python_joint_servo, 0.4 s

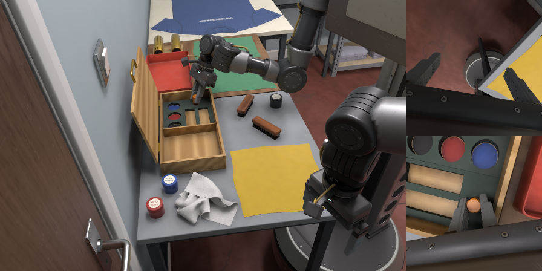R joints 10 -3 31 108 52 -98 -85, 447 -447 844, 42 2 -91, 6 -100 0, 21. L joints 88 37 -104 108 -76 -6 160, 479 259 950, 0 0 -100, 0 -100 0, 110. Torso joints 830. Camera 852 500 1553, -31 -69 -66, -89 46 -6
right.servo_j([0.182, -0.051, 0.534, 1.890, 0.901, -1.708, -1.487])
right.gripper.move(0.021)
left.servo_j([1.536, 0.651, -1.821, 1.890, -1.321, -0.110, 2.800])
left.gripper.move(0.110)
torso.move(0.830)

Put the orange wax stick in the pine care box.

right.servo_j([0.185, -0.053, 0.541, 1.887, 0.901, -1.708, -1.493])
right.gripper.move(0.036)
left.servo_j([1.536, 0.648, -1.821, 1.891, -1.323, -0.110, 2.803])
